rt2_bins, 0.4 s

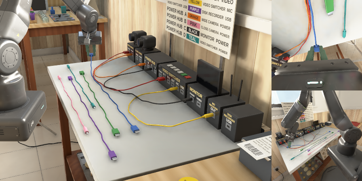R 306 490 72, -4 42 -91, -100 -9 1, 19. Camera 549 -1052 534, -1 92 -40, 100 1 0

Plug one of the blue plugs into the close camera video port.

0 160 128 129 117 127 71 254
